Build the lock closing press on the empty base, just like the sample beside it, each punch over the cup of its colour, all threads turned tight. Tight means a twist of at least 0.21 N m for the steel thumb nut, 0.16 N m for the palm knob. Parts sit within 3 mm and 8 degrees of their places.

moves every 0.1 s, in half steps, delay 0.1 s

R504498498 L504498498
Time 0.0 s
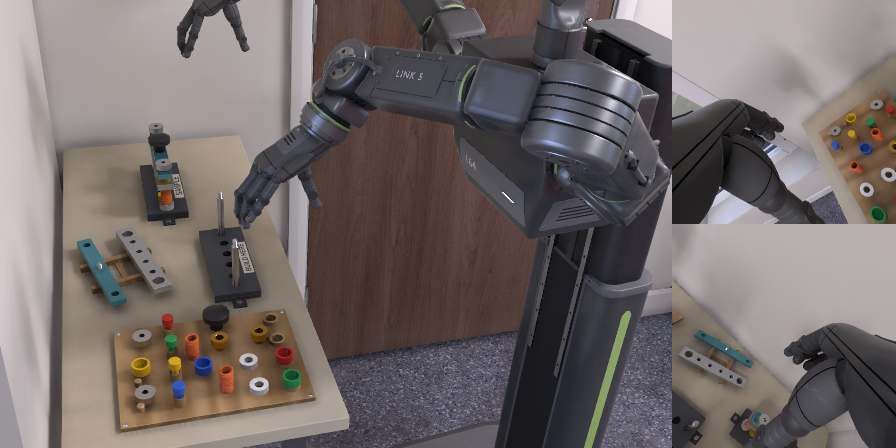C533 R457622574500600500407500464081t513490603i518589604m503590605r489590602l476588586e530586637 L489637474500600500593500536080t513510603i518411604m503410605r489410602l476412586e565581429

B500495498
B501484493
B501469487
B501457481
B501450478
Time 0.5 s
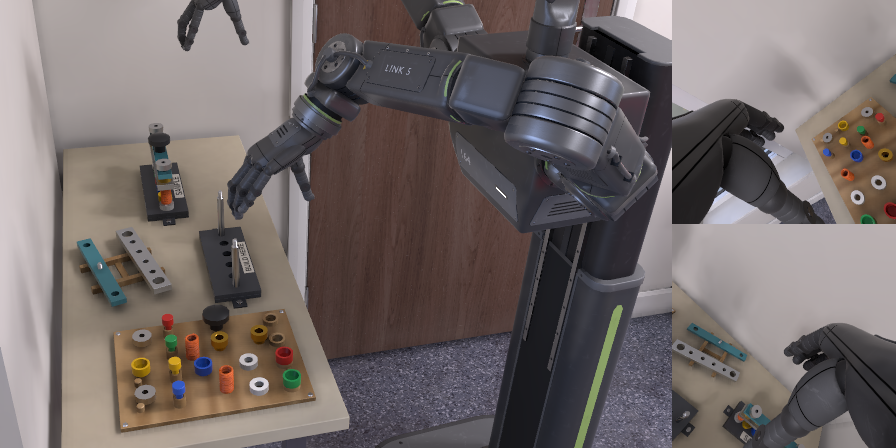C533 R455621583500600501406500467081t513490603i518589604m503590605r489590602l476588586e530586644 L485637483500600501594500533080t513510603i518411604m503410605r489410602l476412586e561581435

L499498512 B502449478
B502456481
B501469486
B500485493
hold
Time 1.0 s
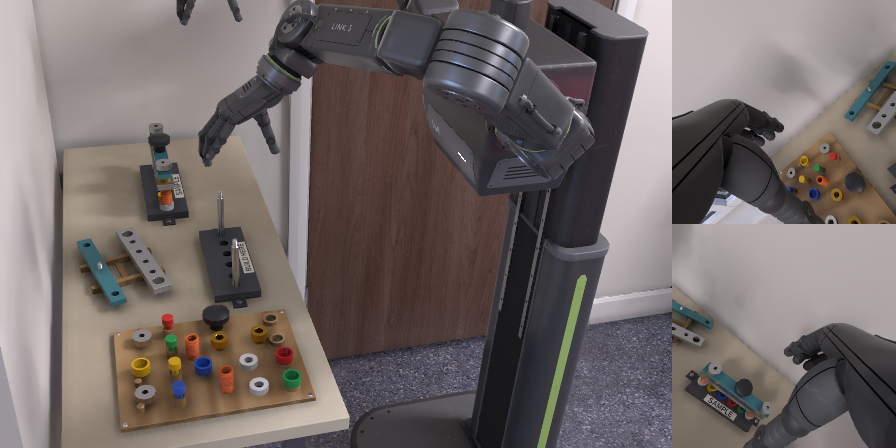C533 R450622616501600499404500473081t513490603i518589604m503590605r489590602l476588586e529586670 L473637514501600499596500527080t513510603i518411604m503410605r489410602l476412586e545581459

hold
hold
hold
hold
hold
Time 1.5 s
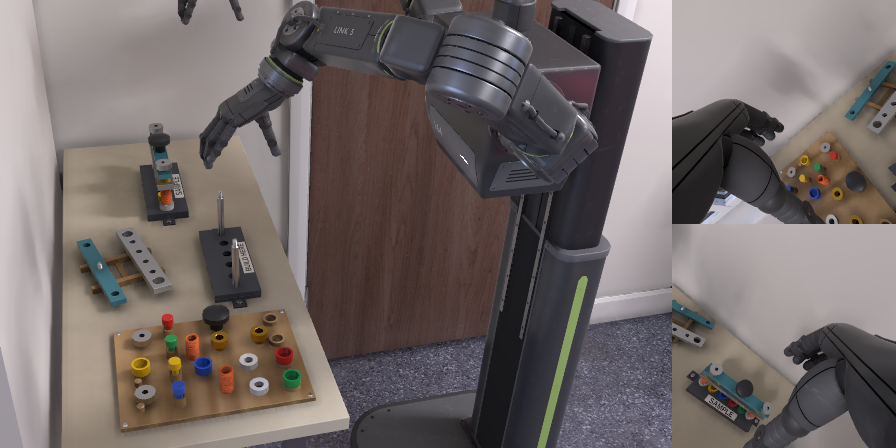C533 R450622615500600500404500473081t513490603i518589604m503590605r489590602l476588586e529586671 L473637512500600500596500527080t513510603i518411604m503410605r489410602l476412586e544581460

hold
hold
hold
hold
hold
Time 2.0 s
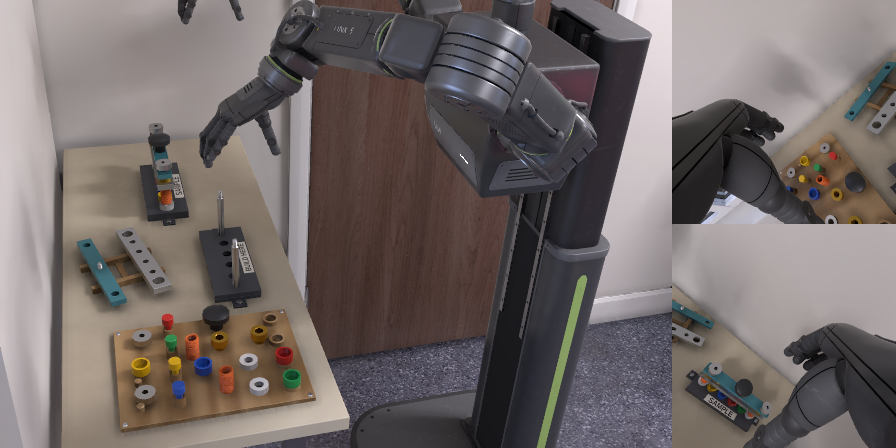C533 R450622615500600500404500473081t513490603i518589604m503590605r489590602l476588586e529586671 L473637512500600500596500527080t513510603i518411604m503410605r489410602l476412586e544581460

hold
Lr500504501
Li501500500m501500500r500524499l501513505
Li502500500r501550481l504539502
Lm502500500r502549459l506553481
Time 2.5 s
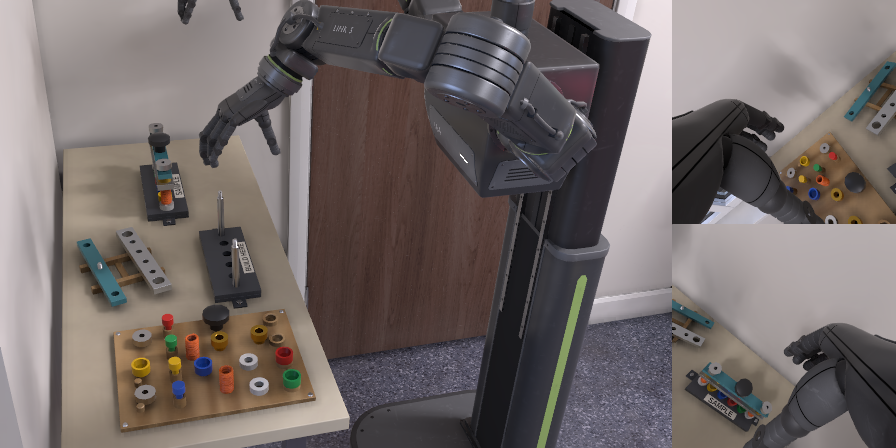C533 R450622615500600500404500473081t513490603i518589604m503590605r489590602l476588586e529586671 L473637512500600500596500527080t513510603i518411604m504410605r489427603l477421590e544581460

Lr502528457l505538461
Lr501507476l502515466
Ll500500483
Lr500500498l500499495
hold
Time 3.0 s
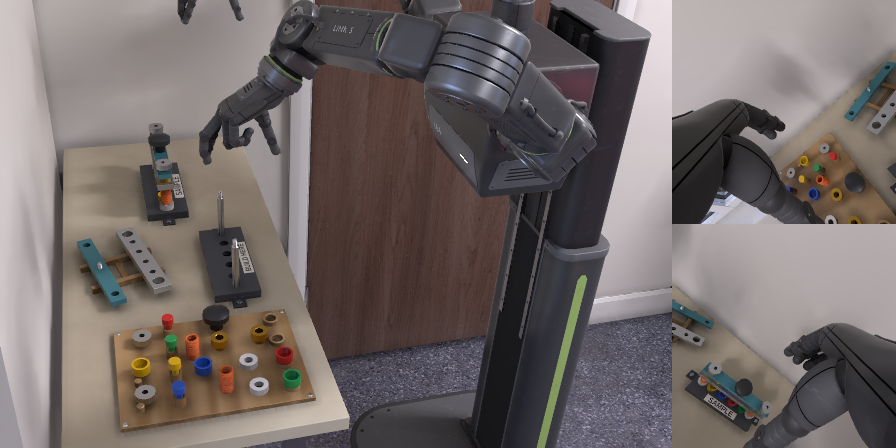C533 R450622615500600500404500473081t513490603i518589604m503590605r489590602l476588586e529586671 L473637512500600500596500527080t513511603i520411604m506410605r491467559l482467552e544581460

Rr500496501 Lr500499497l500500498
Ri501500500m501500500r500476499l501487505 Lr500500498
Ri502500500r501450481l504461502
Rm502500500r502451459l506447481
Rr502472457l505462461
Rl502485465
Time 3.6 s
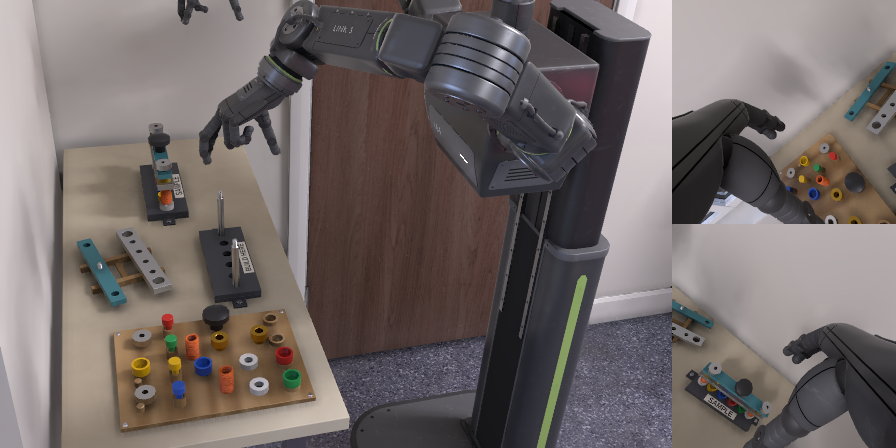C533 R450622615500600500404500473081t513490603i519589604m505590605r490540583l480547586e529586671 L473637512500600500596500527080t513511603i520411604m506410605r491467556l482467550e544581460

Rl500500482
Rr500501497l501500496
Rl501500498
R503498503500502500500
R502500514498504501500l500500499
R502504530498508501500l500500499e514508511
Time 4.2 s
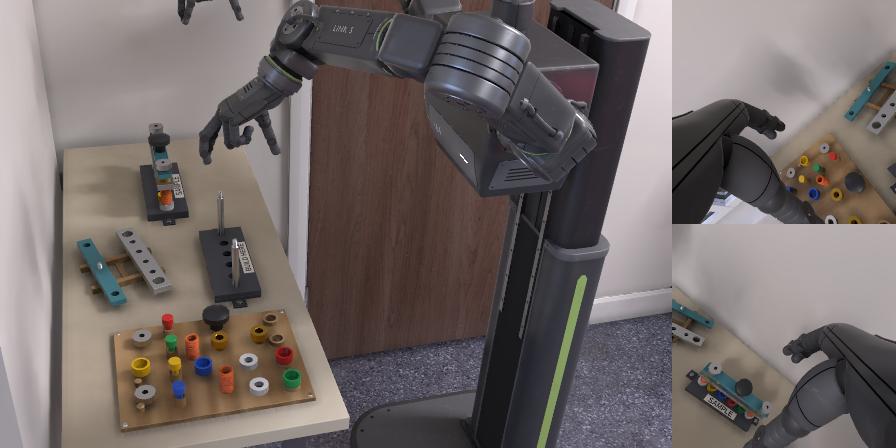C533 R450622615500600500404500473081t513489603i520589604m505590605r491534556l483532551e529586671 L473637512500600500596500527080t513511603i520411604m506410605r491467556l482467550e544581460

R502508543496512502500e521514517
R503510556495516502500e527516521
R505516566492518501500e531526525
R508524571491520500500e534534531
R509536573488522499500e534542531
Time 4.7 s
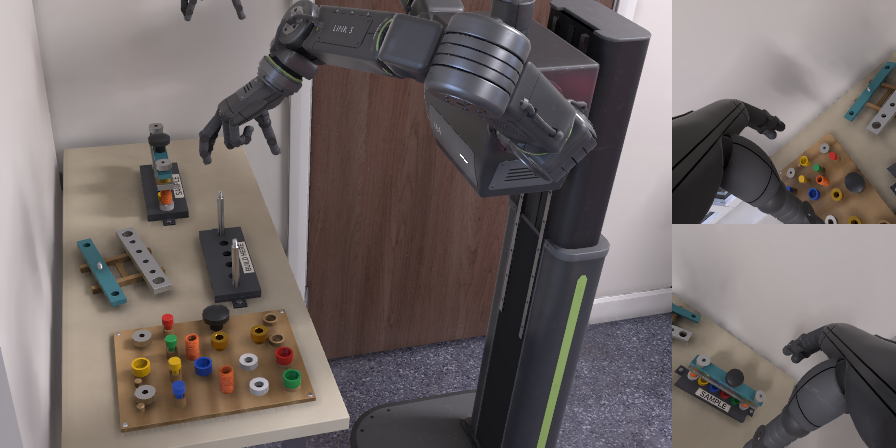C533 R450624624499600496402498482081t513489603i520589604m505590605r491534556l482532550e534590675 L473637512500600500596500527080t513511603i520411604m506410605r491467556l482467550e544581460

R509546568487522499500e530554533
R509556559486520498500e527562532
R510564546483518497500e519570529
R507572530482514495500e509576525
R505578506481508493500e496580520
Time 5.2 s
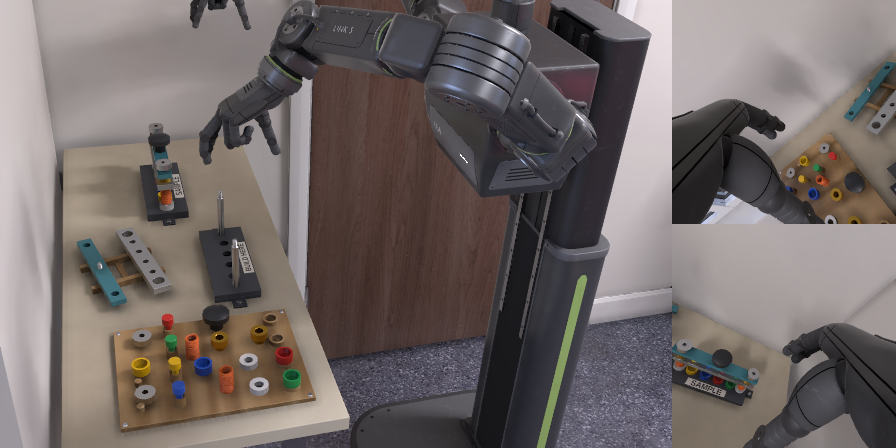C533 R452634638499599485400498497081t513489603i520589604m505590605r491534556l482532550e541602682 L473637512500600500596500527080t513511603i520411604m506410605r491467556l482467550e544581460

R502582484483502492500e482580513
R497580460486496493500e468578506
R494574442489492494500e456572500
R492564424493488494500e446558491
R492554414497484497500e441544485
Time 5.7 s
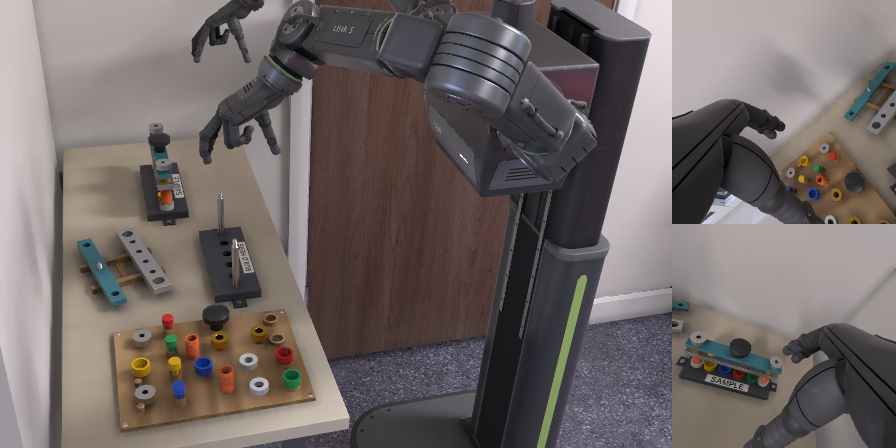C533 R451651634503596473400503499081t513489603i520589604m505590605r491534556l482532550e538618685 L473637512500600500596500527080t513511603i520411604m506410605r491467556l482467550e544581460

R494544408502482499500e438532479
R495534410505480502500e437526478
R497526416510480502500e440504474 Le496496502
R499518424513482505500e444488473 Le499498503
R499510435517482508500e448472473 Le503500501
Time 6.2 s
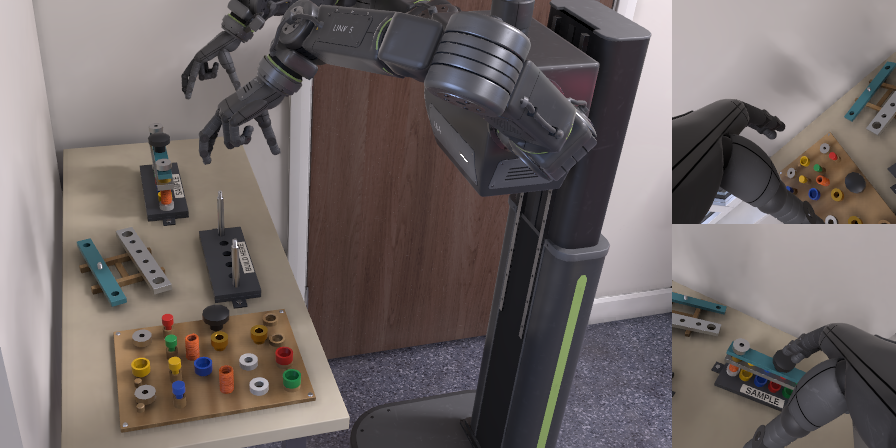C533 R449661616508596474401504486081t513489603i520589604m505590605r491534556l482532550e525625681 L473637512500600500596500527080t513511603i520411604m506410605r491467556l482467550e544581460

R499506444521484508500e453462473
R500500461522486510500e463460475
R500498476521490508500e470462478
R500496485519492509500e479462483
R499496494517494508500e485464485
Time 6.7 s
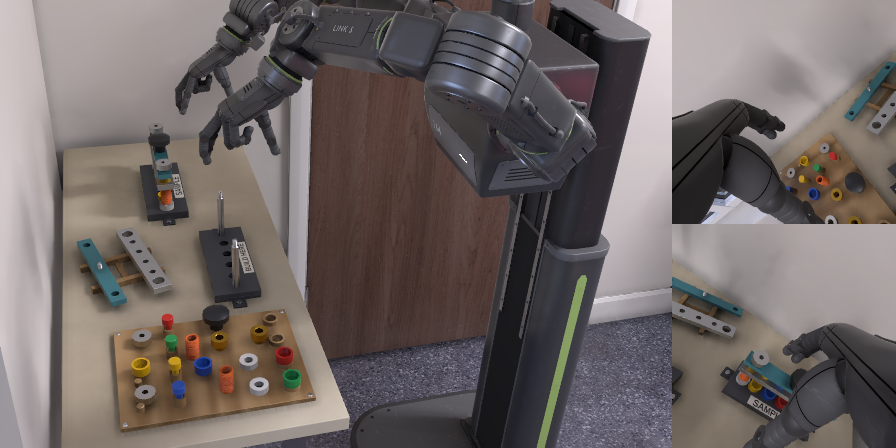C533 R448662606505599488403502475081t513489603i520589604m505590605r491534556l482532550e517619676 L473637512500600500596500527080t513511603i520411604m506410605r491467556l482467550e545581461

R499496498514496507500
R500496500511498506500e494474492
R500496500508500503500
R500496500505500502500
hold
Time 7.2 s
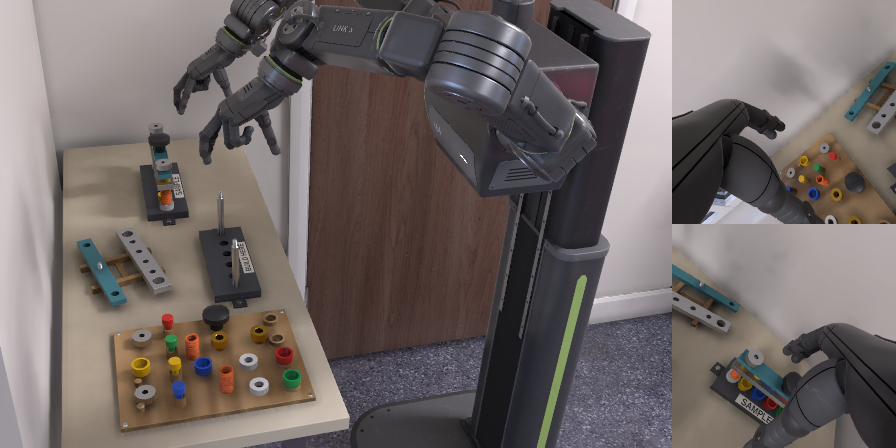C533 R447662606500600499404500473081t513489603i520589604m505590605r491534556l482532550e515613674 L473637512500600500596500527080t513511603i520411604m506410605r491467556l482467550e545581461

hold
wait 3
R505496498
hold
hold
R504498500
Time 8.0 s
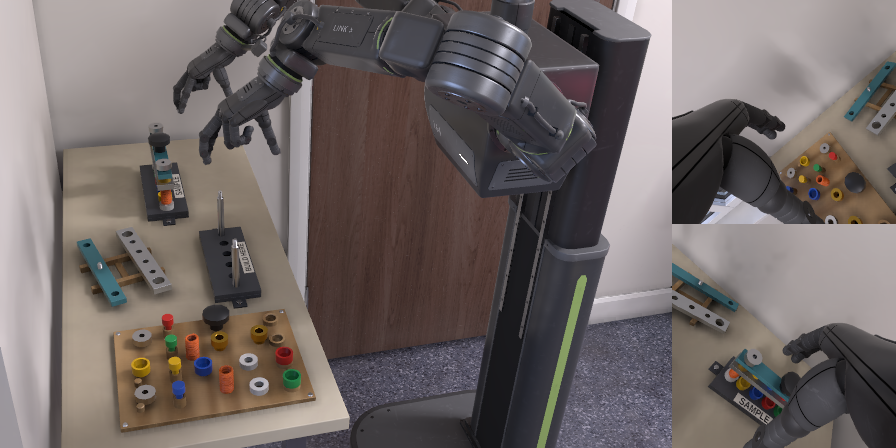C533 R447661606500600500404500473081t513489603i520589604m505590605r491534556l482532550e514612674 L473637512500600500596500527080t513511603i520411604m506410605r491467556l482467550e545581461

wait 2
R502492499t500502501i500496501m500498500 L497502493t500498500i500504501m500502500
R499488498t500507501i500490501m500493500 L489504485500502500500t500493501i500510501m500507500
R499492498t500511501i500486501m500488500 L481514478500504500500t500488501i500514501m500512500
R499502498501500502500t500512501i500488500m500488500 L477522473500506500500t500485501i500512500m500512500
Rt500512500i500489500m500488500e495510498 L476530471498508501500t500487500i500511500m500512500
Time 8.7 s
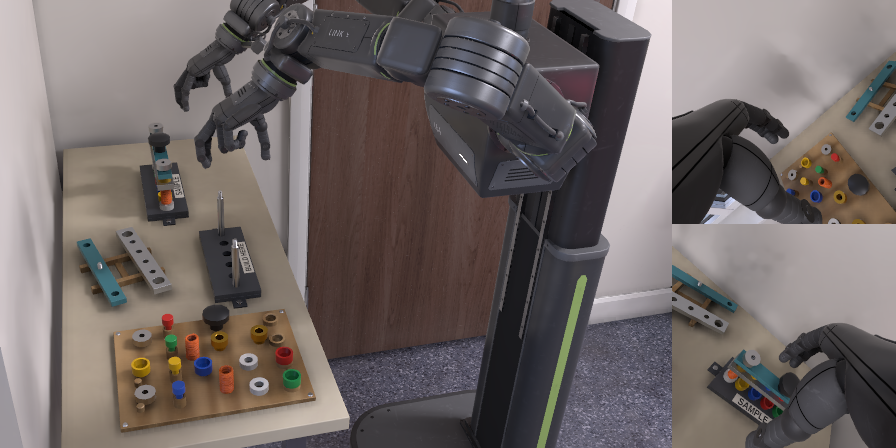C533 R447660606500600500404500473067t513498605i520576606m505580605r491534556l482532550e514612674 L471639510501600500597499526067t513501604i520424606m505420605r491467556l482467550e544582460

R502504499t500511500i500491500m500488500 L477532473498512501500t500488500i500511500m500512500
Rt500505500i500496500m500495500 L477534473498514501500t500494500i500504500m500512500
Rt500504500i500497500m500495500 L478536475498516501500t500495500i500505500m500505500
Rt500499500i500499500m500499500 L478536475498516501500t500496500m500504500
Rt500513499i500493499m500493499r500500499 L478536475497516499500
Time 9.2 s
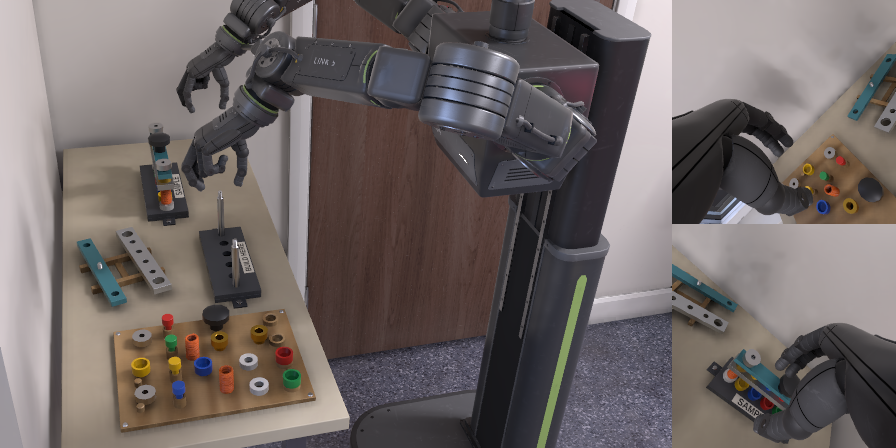C533 R447661606500600500404500473045t513510605i520567606m505568605r491534556l482532550e514614674 L465646505501600498599500516040t513487605i520435606m505435605r491467556l482467550e542587457

Rt500501500i500499500m500498500r501500500 L478536475498516501500t501490499i500506499m500507499r500499499l501500499
Rt500508499i500497499m500495499 L479536477496516502500t500499500i500501500m500501500r500499500l501500500
Rt500497500i500503500m500502500 L480536476496516502500i500499500m500499500
Rr499500500 L480536476496516502500
Rr499500500 L480536476498516501500
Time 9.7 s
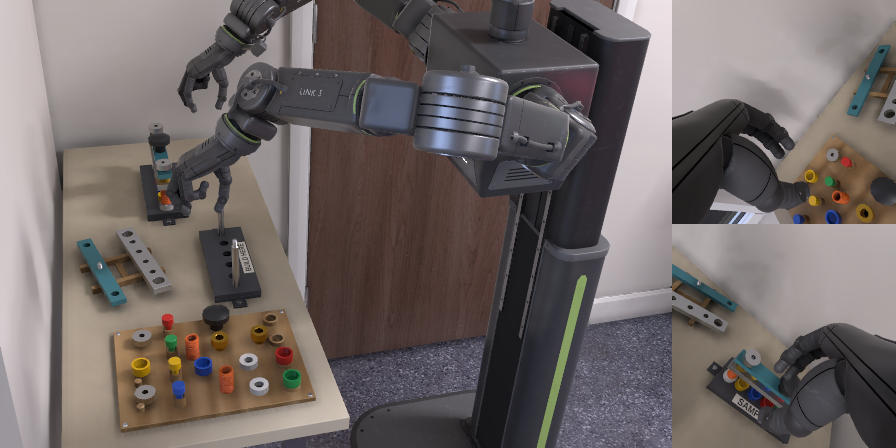C533 R447661606500600500404500473036t513515604i520564605m505564605r492534555l482532550e514614674 L460654500500600496600500504033t513484604i520438605m505438605r492466556l482467550e541593454

L479538477498516501500
L478540475498516501500
L477544473498518501500e488526497
L469558466496524502500
L459576457495532502500
